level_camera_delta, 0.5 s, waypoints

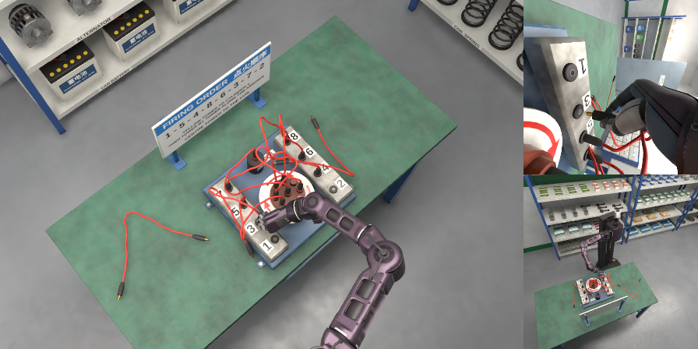R 17 1613 512, -58 67 47, -63 0 -78, 2, tips 12 30 104, 13 51 106, 5 38 53, -9 36 47, -18 35 43. Base. Camera 1744, 1 93 38, 100 -1 0

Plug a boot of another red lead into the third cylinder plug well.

R498501501500500500498t503529486i505471485m500500501r501499500l500500501 B500500500
